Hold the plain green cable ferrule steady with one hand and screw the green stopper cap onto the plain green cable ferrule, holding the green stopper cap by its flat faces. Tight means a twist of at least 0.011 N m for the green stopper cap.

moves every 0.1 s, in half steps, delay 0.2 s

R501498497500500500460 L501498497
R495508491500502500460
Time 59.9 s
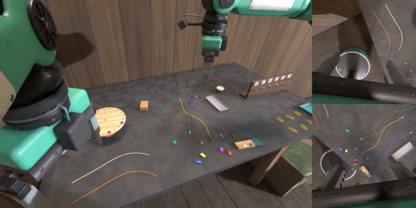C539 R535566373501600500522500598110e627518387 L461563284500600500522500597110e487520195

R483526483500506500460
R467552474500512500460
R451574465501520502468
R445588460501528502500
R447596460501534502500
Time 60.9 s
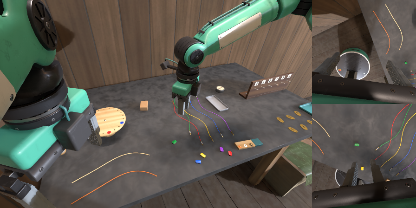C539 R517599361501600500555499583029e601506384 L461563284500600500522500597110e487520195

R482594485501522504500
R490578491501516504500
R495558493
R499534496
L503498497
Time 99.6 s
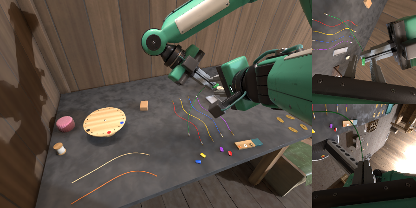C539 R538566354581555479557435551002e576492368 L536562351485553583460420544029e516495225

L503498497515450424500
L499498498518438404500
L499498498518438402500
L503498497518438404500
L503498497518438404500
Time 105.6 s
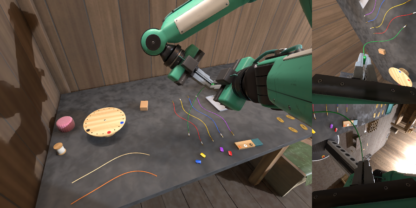C539 R537566354581555480557435551002e576491368 L536562350486554583441563449005e515495224

L499498498484562597500e497504503
L499498498482562598500e497506503
L499498498482562598500e497506503
L499498498484560597500e499506504
L499498498484562597500e497508503
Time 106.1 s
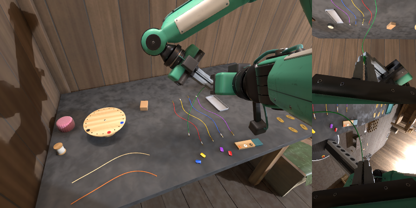C539 R537566354581555480557435551002e576491368 L536562350485554583402483494005e515495225

L499498498482562598500e499504503
L499498498484556591524e504498505
L499498498491536558500
hold
L503498497499502504500
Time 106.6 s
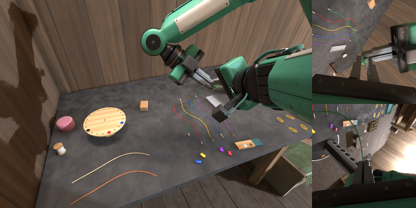C539 R537566354581555479557435551002e576491368 L536562350485553583456421542024e516495225

hold
hold
hold
L502498499507476461500
L502498499514450422500e435578498
L501498497518438402500
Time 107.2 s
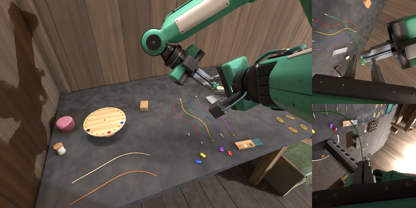C539 R538566354581555479557435551002e576491368 L536562351485553583461419544029e517494225

L501498496518438402500
L503498497518438404500
L504498499518438404500
L504498499518438404500
L501498497518438404500
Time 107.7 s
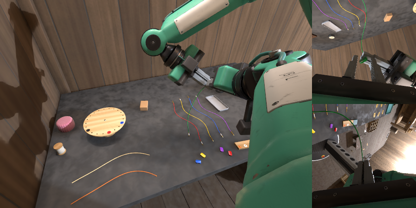C539 R537566354581555480557435551002e576491368 L536562350485554583403475499029e502515224

L501496497518438404500
L501496497518438404500
L504498499518438404500
L504498499518438404500
L501498497518438404500
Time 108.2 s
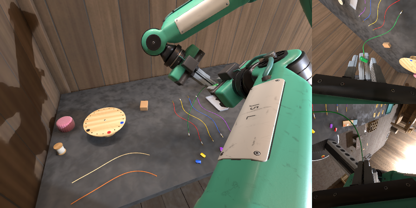C539 R538566354581555479557435551002e576491368 L536562351485554583434557452029e496540227

L501498497518438404500
L503498497518438404500e522580520
L501498497518438404500e512542509
L501496497518438404500e509524507
L501496497518438402500e506516504
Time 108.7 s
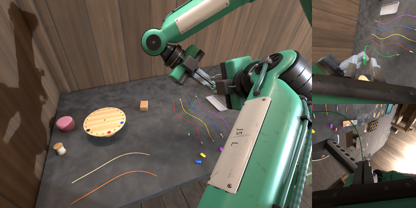C539 R538566354581555479557435551002e576491368 L536562351485553583530583452029e499565231

L503498497518438402500e503508501
L501498497518438404500e500500500
L501498497518438404500e500500500
L501498497518438402500e500500500
L503498497518438402500e500500500
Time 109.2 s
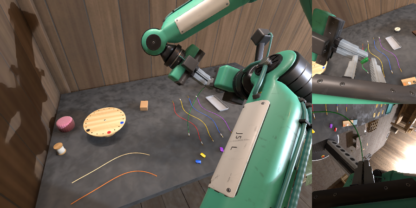C539 R538566354581555479557435551002e576491368 L536562351485553583597526501029e500568232

L503498497518438402500e500500500
L503498497518440404500e503504503
L501498497518440404500e503504503
L501498497518438402500e500502500
L501498497518438402500e501498502
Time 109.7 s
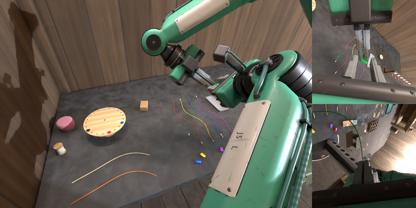C539 R538566354581555479557435551002e576491368 L536562351485553583567443548029e500568232

L501498497518438402500e503508501
L501498497516442409500
L501498497511462443500e519540512
L504498499504486477500
hold
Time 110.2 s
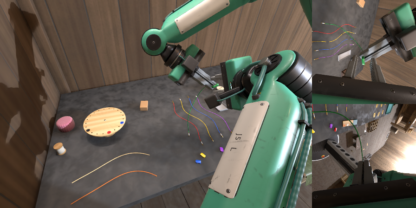C539 R538566354581555479557435551002e576492368 L536562351485553583472417548029e502572233

L501498497500500500471
hold
hold
L501496497
L501496497500504506500
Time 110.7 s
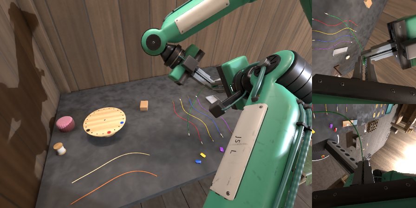C539 R538566354581555480557435551002e576491368 L536562351485554583460420545005e503574234

L501496497495524540500
L501496497489548574500e470426481
L501496497483560593500
L501496497482562598500
L503498497482562598500e485402482
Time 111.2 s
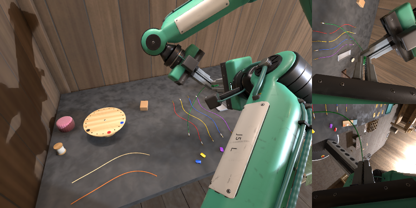C539 R538566354581555479557435551002e576492368 L536562351485553583490415552005e500567232

Re497504503 L503498497484562597500
L501498497484560597500
L501496497482560598500
L501500497482560598500e514406491
L501498497482560598500
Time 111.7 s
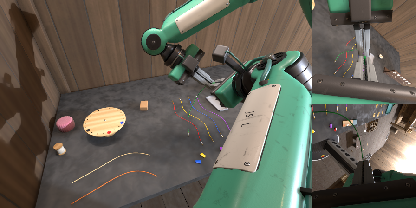C539 R538566354581555480557436551002e576492368 L536562351486553584581457541005e495541227

L501498497482562598500e530402493
L501498497482560598500
L501498497484560597500e544406499
L501498497484560597500
L499498496483562600500
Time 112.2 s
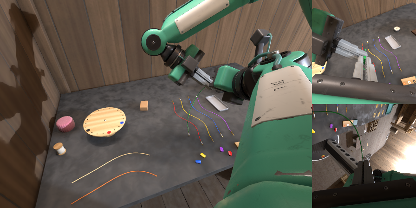C539 R537566354581555480557435551002e576492368 L536562351486553583590542488005e501516224

L499498496482560598500
L499498496482558598500e550446507
L499498498484560597500e519484506
L499498498484560597500e497506503
L497498497484560597500e492510503
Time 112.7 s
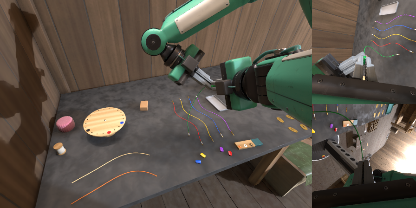C539 R537566354581555480557436551002e576492368 L536562351486553583509585447005e515495225

L499498498484560597500e497506503
L501498497482560598500e495508504
L501496497484560597500e499504503
L499498498484562597500e499504503
L499498498484562597500e499506503
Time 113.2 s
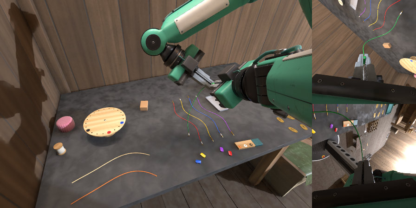C539 R537566354581555480557435551002e576492368 L536562351485554583420543458005e515495225

L499496498483562600500e499504503
L499496498484560597500e495508504
L501496497484560597500e497504503
L501498497484562597500e503500503
L501498497484558591524e501502504
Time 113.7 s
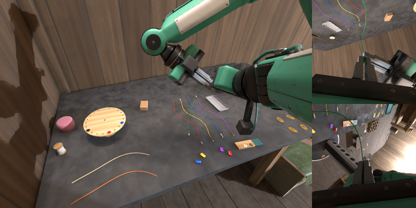C539 R537566354581555480557435551002e576492368 L536562351485554583410458511005e515495225

L501498497490536559500e497506503
L501498497496514525500
hold
hold
hold
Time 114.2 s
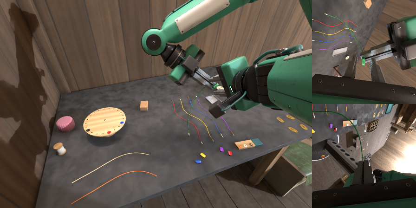C539 R538566354581555479557435551002e576492368 L536562351485553583461419544029e515495225

L503498497509476461500
L503496497514450422500
L499498496518438402500
L499498498518438402500
L502498499518438404500
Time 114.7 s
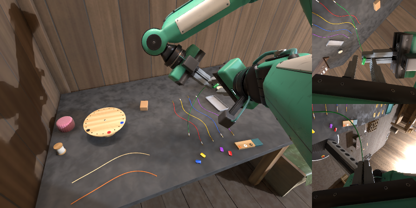C539 R538566354581555479557435551002e576492368 L536562351485553583427437527029e509502224

L504496499518438404500
L504498499518438404500
L501498497518438404500
L501498497518438404500
L503498497518438404500
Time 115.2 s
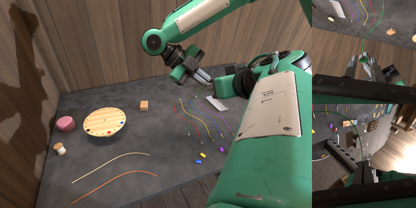C539 R538566354581555479557435551002e576492368 L536562351485553583406518471029e498526225

L503498497518438402500
L504498499518438404500
L502498499518438404500
L501498497518438404500
L501496497518438404500e521582516
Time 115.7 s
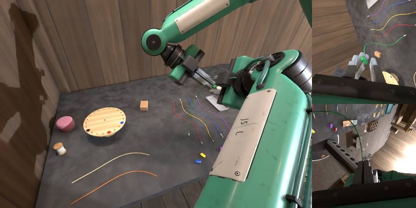C539 R538566354581555480557435551002e576492368 L536562351485553583479581445029e496552229

L501498497518436402500e515544512
L503498497518438402500e506514504
L501496497518438404500e500500500
L501498497518438404500e500502500
L501498497518438402500e500502500
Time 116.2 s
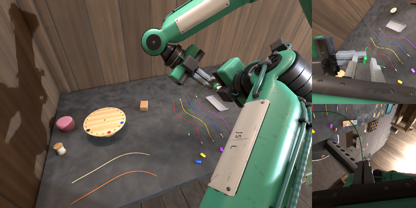C539 R538566354581555479557435551002e576492368 L536562351485553583573563473029e500568232

L503498497518438402500e499502498
L503498497518438402500e500500500
L503498497518438402500e500500500
L501498497518438402500e500500500
L501496497518438404500e499502498
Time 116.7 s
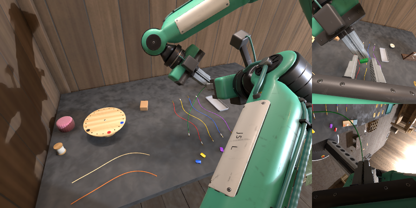C539 R538566354581555480557435551002e576492368 L536562351485553583594482529029e500568232

L501498497518438402500e500500500
L501498497518438402500e500502500
L501498497518438402500e500502500
L503498497518438404500e512524509
L503498497517442411500
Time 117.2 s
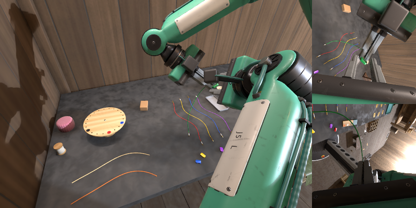C539 R538566354581555480557435551002e576492368 L536562351485553583521419555029e500568232

L503498497510462441500e521548511
hold
L499496498501498497500
L501498497501500502471
L501498497
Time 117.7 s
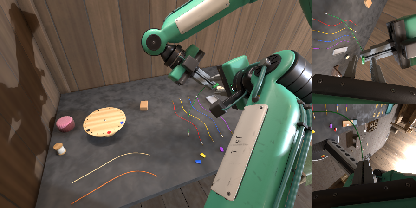C539 R538566354581555479557435551002e576492368 L536562351485554583460420544029e503575234

hold
hold
L501496497500504506500
L501496497495526538500
L501498497489548574500e470430481
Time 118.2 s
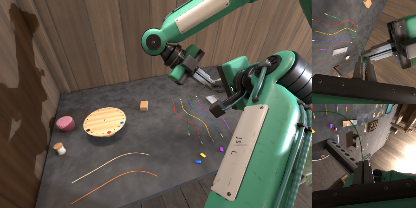C539 R538566354581555480557435551002e576492368 L536562351485553583461419545005e503575234

L501498497483558593500
L501498497482562598500
Re496504501 L502498499482562598500e481400482
L501498497482562598500
L501498497482560598500
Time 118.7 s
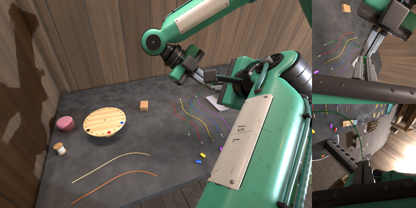C539 R538566354581555479557435551002e576492368 L536562351486553583541426554005e497559230

L501498497482560598500e503402486
L501498497482560598500
L501498497482560598500e520398491
L501498497482562598500
L501498497482562598500
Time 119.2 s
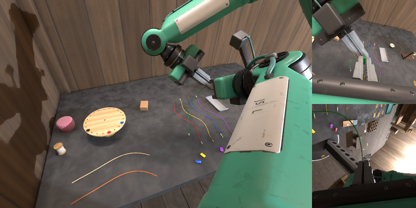C539 R537566354581555480557436551002e576492368 L536562351485553583598500518005e496533226

L499498498484560597500e542408499
L499498498484560597500
L501498497483560600500
L501498497482558598500e567414510
L499498498482560598500e550442509
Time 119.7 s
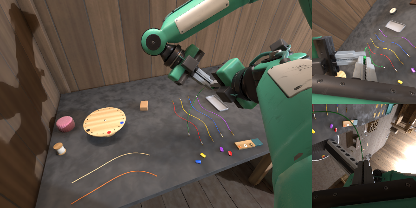C539 R537566354581555480557435551002e576492368 L536562351486553584557573463005e506508224

L499498498484560597500e524476506
L497500497485560599500e503500503
L497498497485560599500e501504504
L499498498482560598500e499504504
L501496497482560598500e498506505
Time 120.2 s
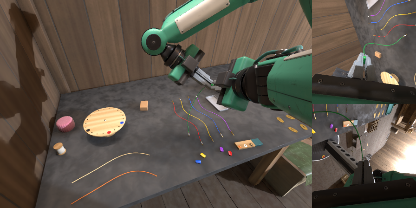C539 R537566354581555480557436551002e576492368 L536562351486553584459574446005e515495225

L501498497484560597500e499506504
L499498498484560597500e497508503
L499498498484560597500e499504503
L499496498484562597500e499504503
L499498498483562600500e497506503
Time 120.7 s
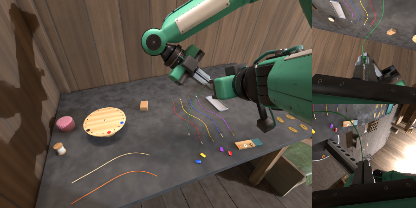C539 R537566354581555480557435551002e576492368 L536562351485554583402501482005e516495225

L499498498484560597500e495508504
L499498498484560597500e495508504
L499498498484558591524e499504503
L501498497490538559500
hold
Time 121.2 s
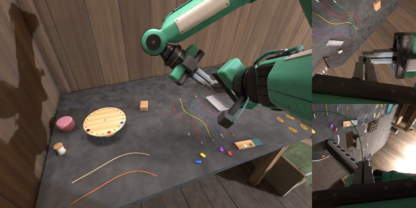C539 R537566354581555480557435551002e576492368 L536562351485553583442427536005e515495225

L504498499499502504500
hold
hold
hold
L503498497507474461500
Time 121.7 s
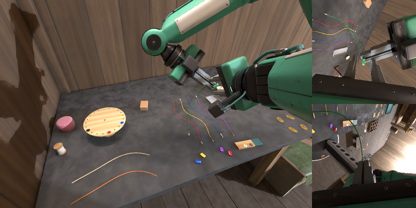C539 R538566354581555479557435551002e576492368 L536562351485553583461419545029e517494225

L503496497514450422500e435578496
L501498496518438404500
L499498496518438404500
L504498499518438404500
L504498499519438401500
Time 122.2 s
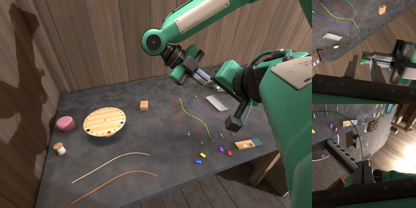C539 R537566354581555479557435551002e576492368 L536562351485553583415450516029e507506224

L504498499518438404500
L501498497518438404500
L503498497518438404500
L501498497518438404500
L504496499518438404500
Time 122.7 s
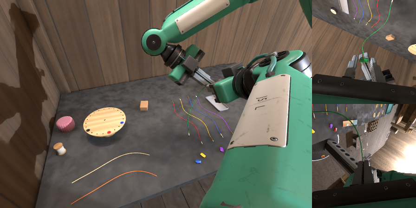C539 R538566354581555479557435551002e576492368 L536562351485553583414535462029e497531226

L502498499518438404500
L501498497518438404500
L501498497518438404500
L503496497518438402500e521580518
L501498497518438404500e515544512
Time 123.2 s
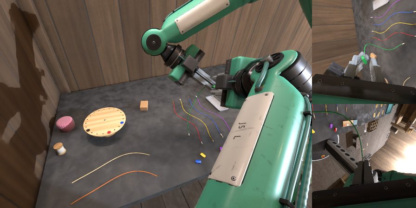C539 R538566354581555480557435551002e576492368 L536562351485553583499584446029e497556229

L501498497518438404500e503512501
L501498497518438404500e500500500
L503498497518438402500e500500500
L503498497518438402500e500500500
L503498497518438402500e500500500
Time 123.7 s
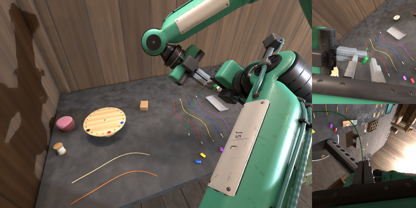C539 R538566354581555479557435551002e576492368 L536562351485553583585550484029e499567232

L501496497518438402500e500500500
L501496497518438402500e506512504
L501498497518438402500e506516504
L501498497518438404500e503510501
L501498497518438404500e500502500
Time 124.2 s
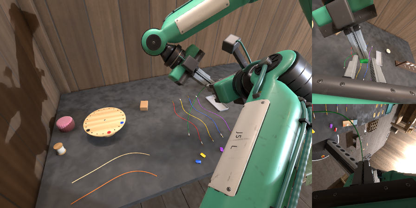C539 R538566354581555480557435551002e576492368 L536562351485553583586465538029e500568232

L503498497518438404500e500500500
L503498497518440404500e499502498
L501498497518438402500e505514502
L501498497516442409500e516538509
L501498497510464441500
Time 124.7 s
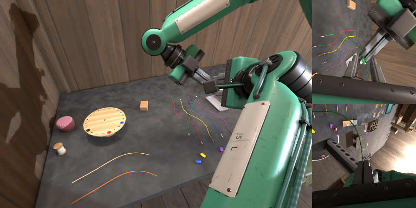C539 R538566354581555479557435551002e576492368 L536562351485553583501416554029e500569232

L504498499504486477500
hold
L501498497501500502471
hold
hold
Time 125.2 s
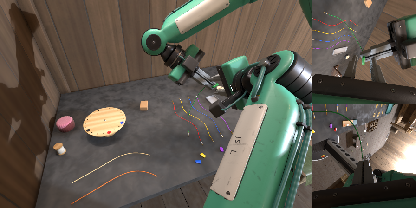C539 R538566354581555479557435551002e576492368 L536562351485553583460420544029e503575234

hold
L503496497500504506500
L503496497493524539500
L503496497487548575500e470426481
L501496497485560593500
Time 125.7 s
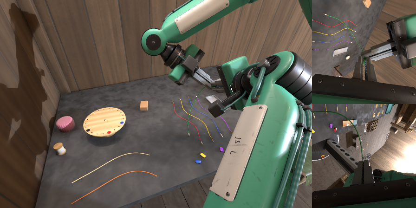C539 R538566354581555479557435551002e576492368 L536562351485553583465418546005e503574234

L501498497484562597500e472402476
Re496502499 L503498497482562598500
L503496497482560598500
L501496497482560598500
L501500497482560598500
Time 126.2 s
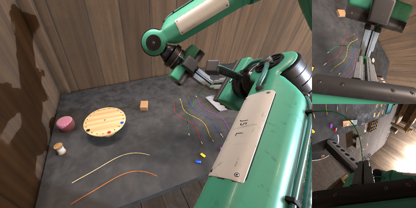C539 R538566354581555479557435551002e577493368 L536562351485553584559437550005e496552228

L499498498482560596500e514404491
L501498497482562598500
L501498497482560598500e528404494
L501498497484560597500
L501498497483560600500e544404499
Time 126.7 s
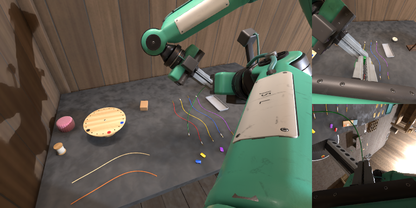C539 R537566354581555480557435551002e576492368 L536562351486553583598517506005e498526225

L501498496482560598500
L499498498482560598500e563408505
L499498496482560598500
L499498496483560600500e547448506
L499498496484560597500e515486505
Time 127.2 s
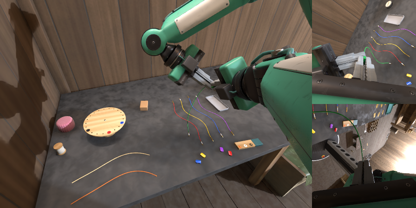C539 R537566354581555480557435551002e576492368 L536562351486553583539580455005e509502224

L497498497484560597500e501502504
L497498499484560597500e495510504
L499498498485560599500e495508504
L501496497485560599500e492510503
L501496497484560597500e497506503
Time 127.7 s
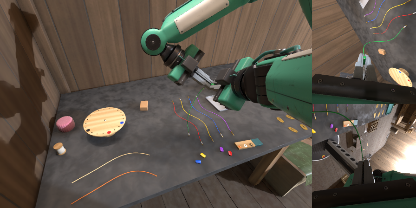C539 R537566354581555480557435551002e576492368 L536562351486554583441563450005e515495225

L499498498484560597500e497508503
L499496498484560597500e497508503
L499498498484560597500e497506503
L499496498484562597500e495508504
L501496497483562600500e499504503
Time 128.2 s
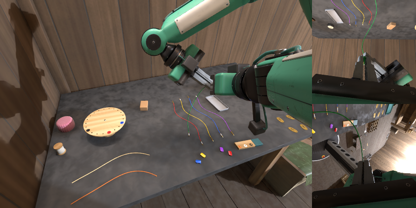C539 R537566354581555480557435551002e576492368 L536562351485554583402483494005e515496225

L501498497483562600500e503502503
L502498499485558593524e499504504
L501498497491536558500e494506502
L501498497497514522500
hold
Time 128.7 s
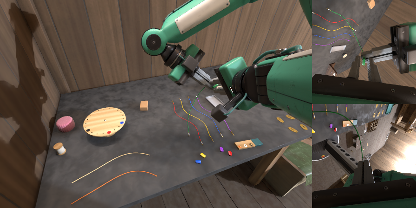C539 R538566354581555480557435551002e576492368 L536562351485553583456421543028e515496225

hold
hold
L503498497507474461500
L503498497514450422500
L501498497518440404500
L499498498518440404500
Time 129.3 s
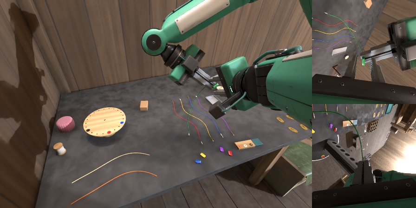C539 R538566354581555479557435551002e576492368 L536562351485553583451423540029e513498225

L501498497518438404500
L503498497518438402500
L504496499518438402500
L502496499518438404500
L503498497518438404500
